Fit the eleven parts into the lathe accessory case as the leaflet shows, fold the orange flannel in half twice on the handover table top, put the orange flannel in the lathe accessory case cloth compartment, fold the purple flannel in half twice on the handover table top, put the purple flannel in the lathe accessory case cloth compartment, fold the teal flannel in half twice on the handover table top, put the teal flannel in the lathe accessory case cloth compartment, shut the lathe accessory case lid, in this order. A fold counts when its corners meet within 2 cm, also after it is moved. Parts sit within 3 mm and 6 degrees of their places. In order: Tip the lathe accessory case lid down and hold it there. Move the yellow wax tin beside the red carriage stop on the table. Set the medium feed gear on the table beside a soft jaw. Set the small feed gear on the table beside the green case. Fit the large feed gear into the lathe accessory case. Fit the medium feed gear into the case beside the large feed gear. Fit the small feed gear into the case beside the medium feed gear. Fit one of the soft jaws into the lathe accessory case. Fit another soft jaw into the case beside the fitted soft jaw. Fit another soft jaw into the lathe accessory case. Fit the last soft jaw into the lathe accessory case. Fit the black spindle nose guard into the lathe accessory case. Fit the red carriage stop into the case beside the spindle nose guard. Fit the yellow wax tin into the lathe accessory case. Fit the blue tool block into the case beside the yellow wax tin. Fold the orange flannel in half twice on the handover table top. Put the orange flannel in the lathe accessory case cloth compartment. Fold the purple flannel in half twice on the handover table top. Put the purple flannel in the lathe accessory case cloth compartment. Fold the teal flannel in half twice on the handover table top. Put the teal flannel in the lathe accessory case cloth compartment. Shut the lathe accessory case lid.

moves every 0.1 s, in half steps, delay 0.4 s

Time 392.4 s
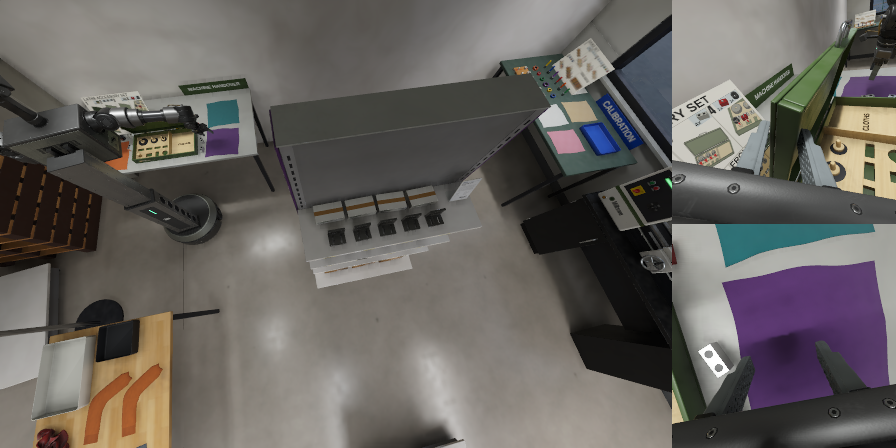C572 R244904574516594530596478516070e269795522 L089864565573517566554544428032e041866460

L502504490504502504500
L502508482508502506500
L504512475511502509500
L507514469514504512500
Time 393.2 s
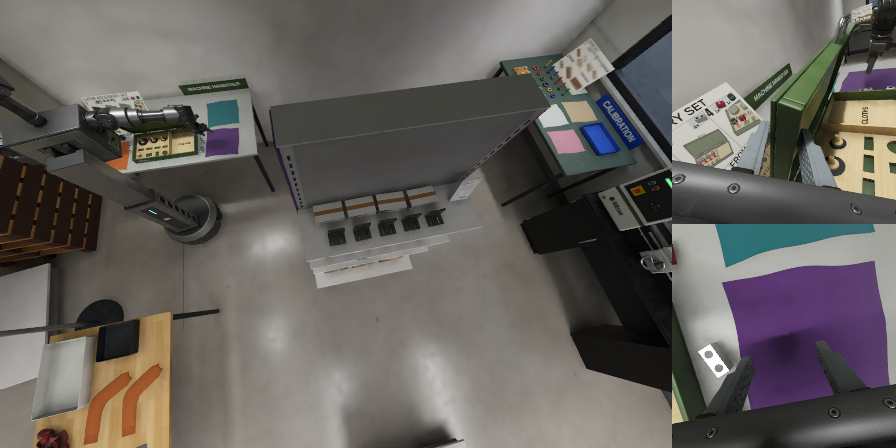C572 R244904574516594530596478516070e269795522 L090865562574517565551549430032e041867457

L507526461519504515500
L507528458519504515500
L506532459518504516500
L506534462519504518500e510500458
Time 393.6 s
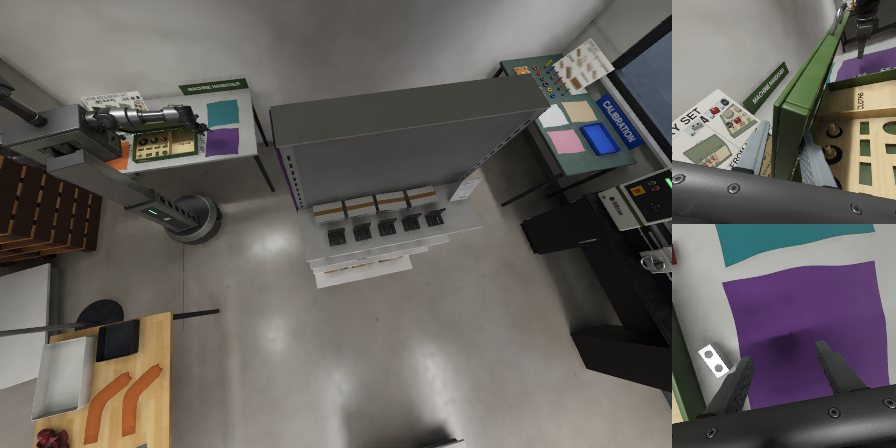C572 R244904574516594530596478516070e269795522 L092869554574518565542563435032e041868449

L507538463519504518500
L506538465519504515500
L506540468516504515500
L504540469518504516500
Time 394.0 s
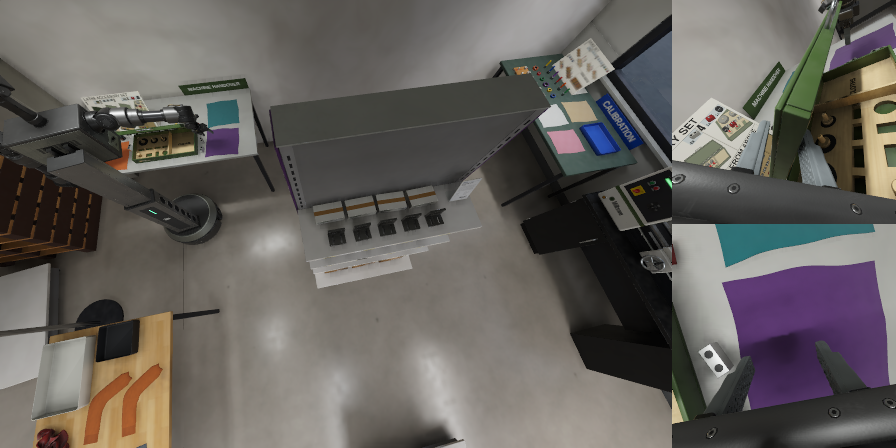C572 R244904574516594530596478516070e269795522 L093875546574517565533575443032e042868439

L504540472518504516500
L504540475516504515500
L504540478515504513500
L504538480514504512500
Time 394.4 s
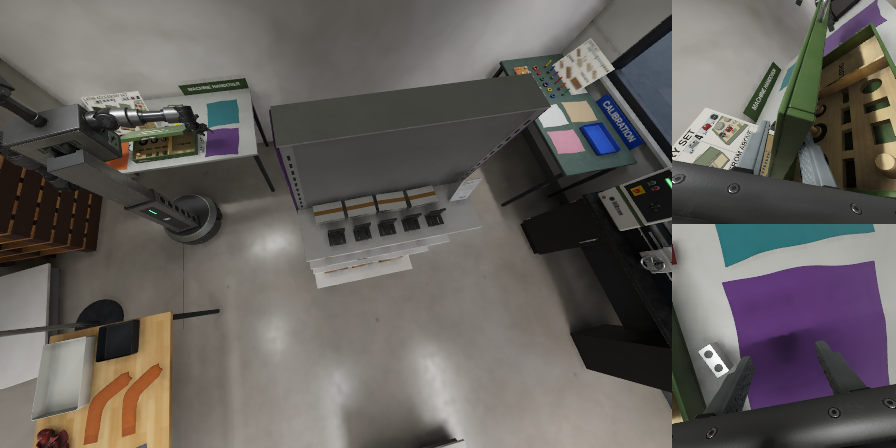C572 R244904574516594530596478516070e269795522 L095883539574517566522585453032e044867432

L504534483512504510500
L503532486512504510500
L500530489511502509500
L500524492510502507500
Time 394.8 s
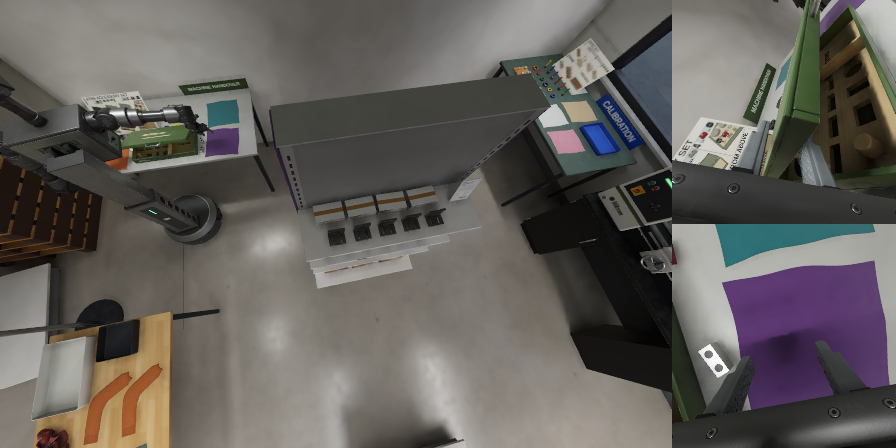C572 R244904574516594530596478516070e269795522 L096891534573518566511592463033e043867427

L500514494
hold
hold
hold
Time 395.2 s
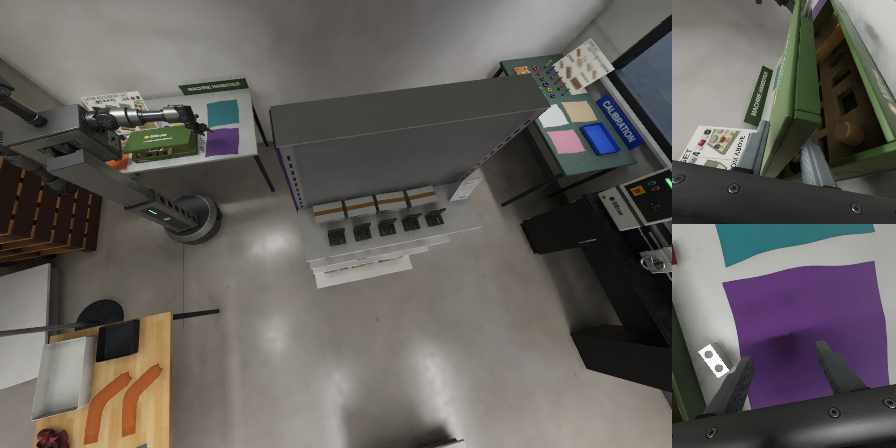C572 R244904574516594530596478516070e269795522 L096897531574517565504595470033e043866426

R476496533496496504500
R453492567490492507497
R440490588487492509500
R440490588487492509500 L499500501500500500500
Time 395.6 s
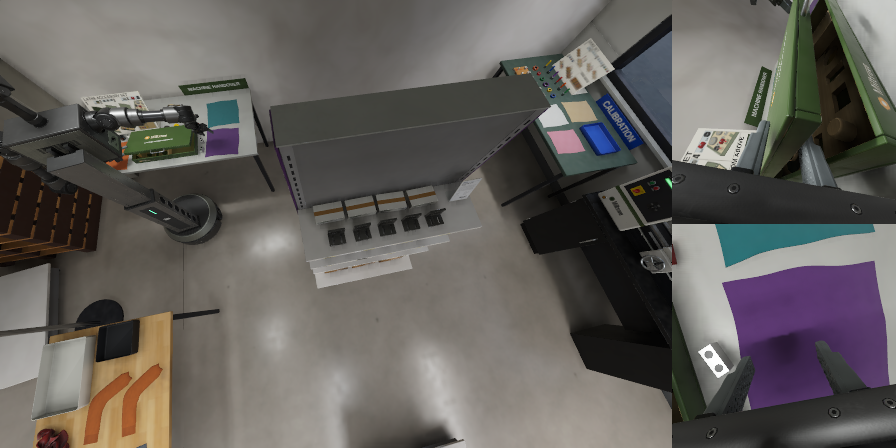C572 R244904574516594530596478516070e269795522 L096900530574517565502596473033e043866426

R440490585488492511500
R440490582488490511500
R439490581487490509500
R435490577488490508500e426524585
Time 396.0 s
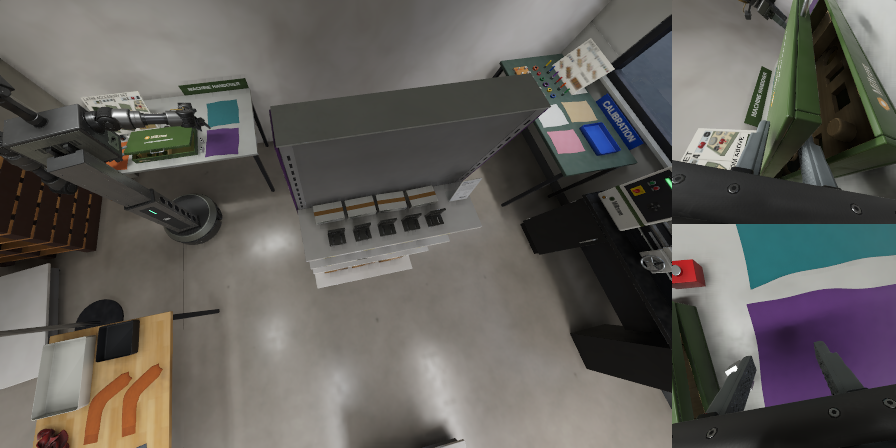C572 R235903587510597524596485522067e264807525 L096900530574517565501596473033e043866426

R429492565488492508497e431502582
R426494552490490507497e435490577
R418496535490488504497e439488567
R414498519493488498500e444488557
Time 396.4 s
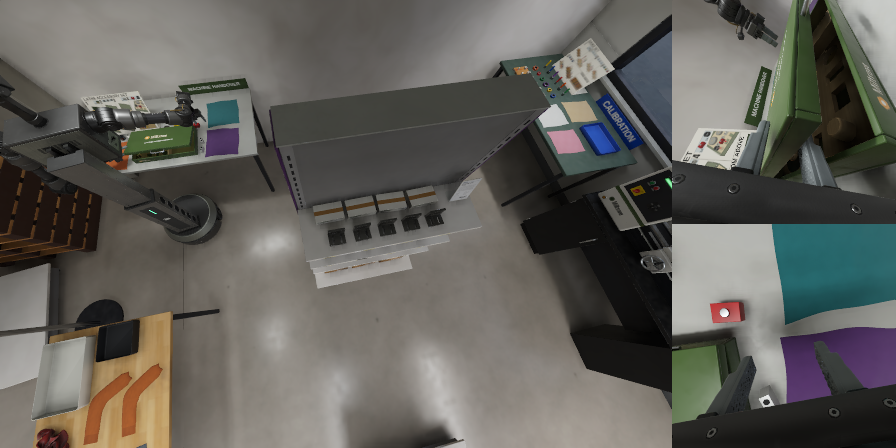C572 R223901604501599516595494529067e251819538 L096900530574517565501596473033e043866426

R406500505494488497500e447488549
R403502495494486497500e449486545
R400506486493486498500e447486543
R399506482493486498500e441482546
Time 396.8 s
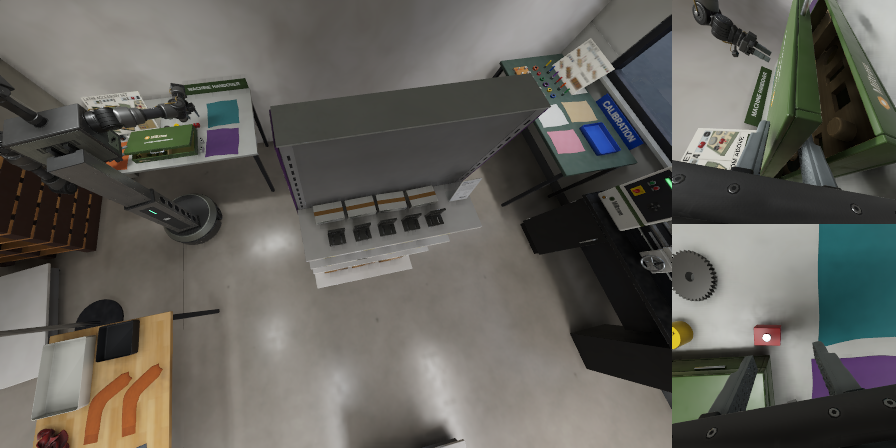C572 R207901613497600508593500537064e237818554 L096900530574517565501596473033e043866426

R399506482494486497500e434482544
R406508483494486497500e432484541
R417516484e438496530
R434522487497496500500e447512516
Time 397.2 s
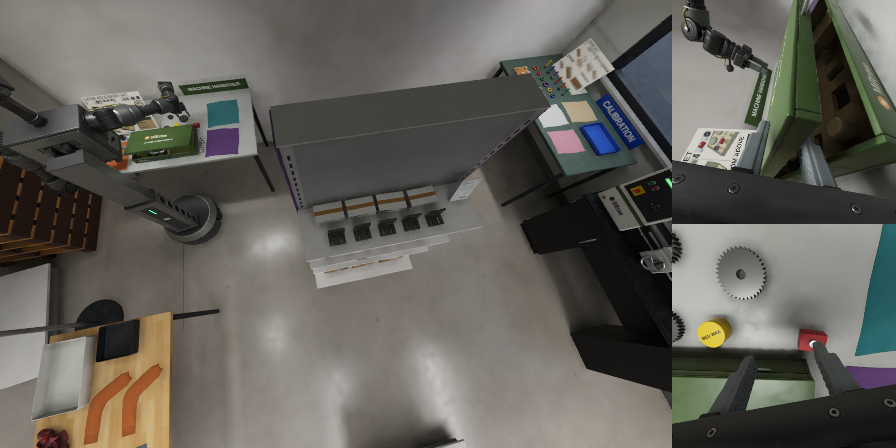C572 R187901612498600504589500545064e226815564 L096900530574517565501596473033e043866426

R445528488
R455528490
R472520493
hold
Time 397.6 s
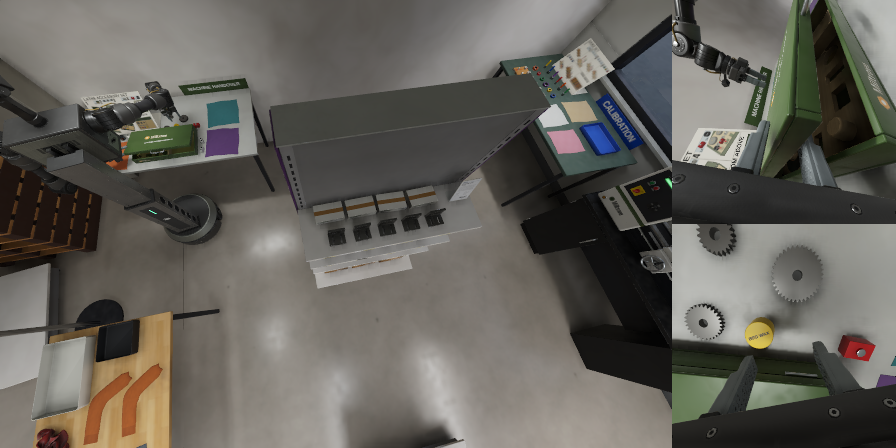C572 R169904608500600500585500552064e213813571 L096900530574517565501596473033e043866426

hold
hold
hold
hold
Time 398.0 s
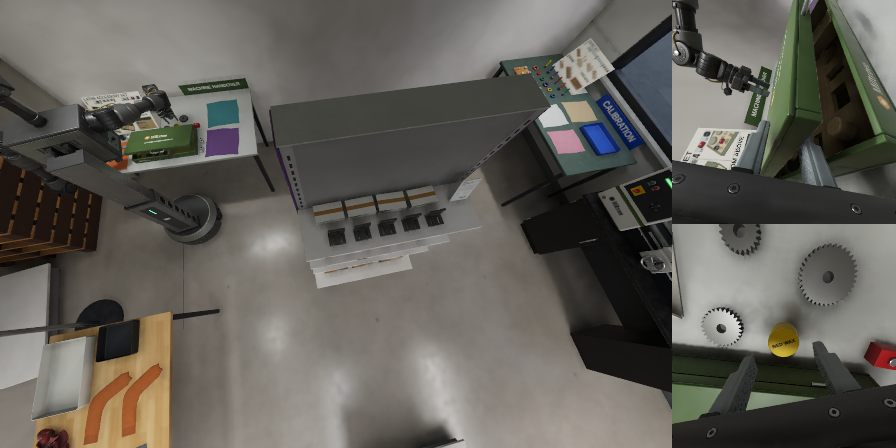C572 R161908607500600500585500552064e205817572 L096900530574517565501596473033e043866426

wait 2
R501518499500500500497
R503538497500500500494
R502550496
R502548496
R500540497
